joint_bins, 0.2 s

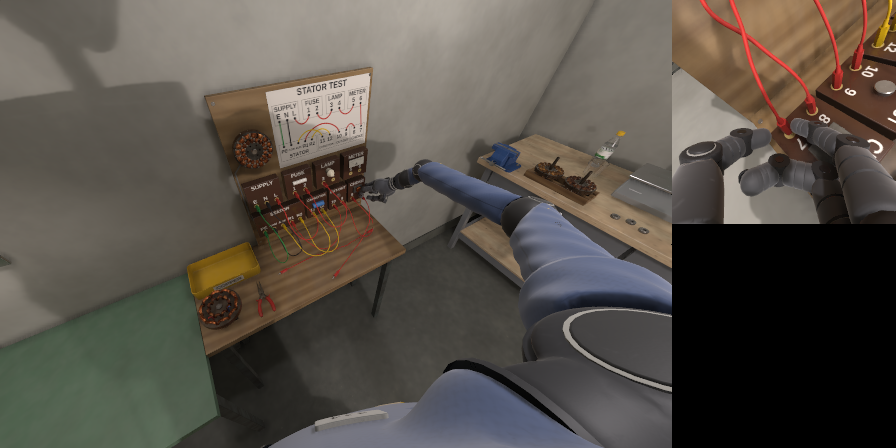R joints 51 50 -59 60 -38 9 24, 1017 -509 129, 60 42 -68, 22 73 65, 1, tips 0 -28 171, 15 18 178, -15 -25 120. Torso joints 933. Base. Head -20 45. Camera 134 -38 931, 66 -23 -72, -34 -94 0

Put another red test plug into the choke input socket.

128 128 128 128 128 128 128 3 128 128 128 128 123 126 128 128 128 128 128 128 128 128 128
